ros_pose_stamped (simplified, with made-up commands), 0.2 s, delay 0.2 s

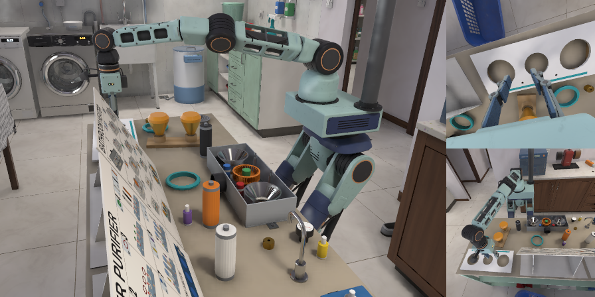R 714 -135 904, 0 -1 -100, -1 -100 1, 53. Base. Camera 753 1117 1361, -29 -86 -41, -95 31 2
pose: {position: {x: 0.7144, y: -0.1349, z: 0.9037}, orientation: {x: 1.000, y: -0.007, z: -0.002, w: 0.004}}
gripper: {position: 0.0526}
base: {forward: 0.0000, left: 0.0000, turn_left: 0.000}

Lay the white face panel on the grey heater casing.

pose: {position: {x: 0.7172, y: -0.1377, z: 0.8922}, orientation: {x: 1.000, y: -0.011, z: 0.002, w: 0.004}}
base: {forward: 0.0000, left: -0.0001, turn_left: 0.000}
